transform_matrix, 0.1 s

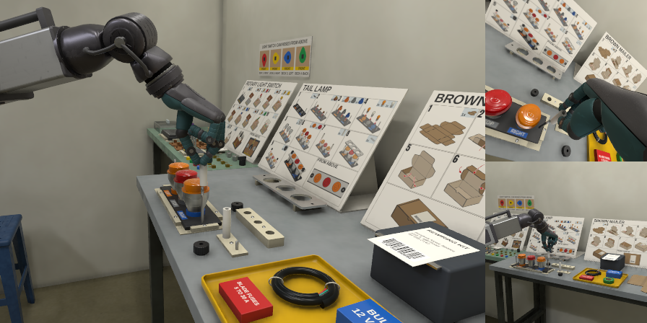R 713 -89 137, 0 4 -100, 99 13 1, 2, tips 14 39 121, 24 60 122, 6 50 121, -8 29 64, -17 31 57. Base. Camera 727 -732 282, 9 97 -23, 100 -9 3
matrix: -0.129 0.992 0.003 0.713 0.991 0.129 0.041 -0.089 0.040 0.008 -0.999 0.137; gripper: 0.002; thumb: 0.014 0.039 0.121; index: 0.024 0.060 0.122; middle: 0.006 0.050 0.121; ring: -0.008 0.029 0.064; little: -0.017 0.031 0.057
base: 0.000 0.000 0.000

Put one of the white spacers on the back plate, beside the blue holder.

matrix: -0.129 0.992 0.000 0.711 0.989 0.129 0.069 -0.086 0.068 0.009 -0.998 0.135; gripper: 0.000; thumb: 0.016 0.045 0.119; index: 0.022 0.053 0.120; middle: 0.006 0.052 0.122
